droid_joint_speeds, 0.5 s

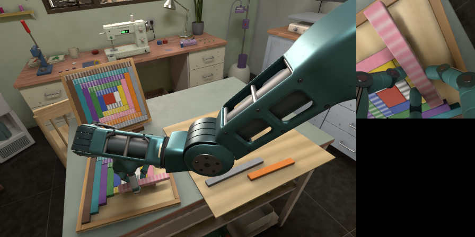R joints -38 32 61 -37 -113 -67, 461 222 66, 0 -1 -100, -11 99 -1, 30, tips 0 -23 151, 21 12 152, -20 11 151. Torso joints 751. Base. Camera 73 330 583, 64 -48 -60, -64 -76 -7

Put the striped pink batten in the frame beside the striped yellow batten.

[-0.12, 0.22, -0.41, 0.09, 0.08, 0.27, 0.90, 0.000, 0.000, 0.000, 0.000, 0.000, 0.000, -0.002, 0.000, 0.000, 0.000, 0.000, 0.000, 0.000]
